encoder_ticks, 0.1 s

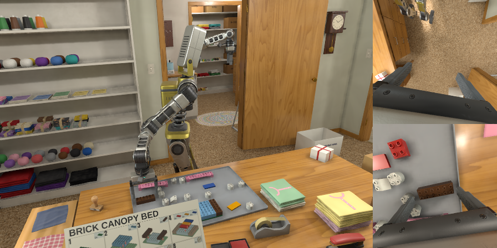R joints -53 10 87 80 -127 87 -16, -186 -580 52, 0 0 -100, -95 -30 0, 103. L joints -14 138 35 80 136 -106 19, 386 337 568, 0 0 -100, 0 100 0, 110. Torso joints 469. Base. Camera 48 -1600 795, -1 94 -35, 100 -1 -4
1447,2161,3033,2958,608,3042,1870,103,1885,3622,2443,2963,3591,838,2262,110,469,0,0,2048

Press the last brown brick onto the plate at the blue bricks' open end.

1447,2161,3032,2958,607,3042,1870,103,1885,3621,2443,2963,3591,839,2262,110,469,0,0,2048
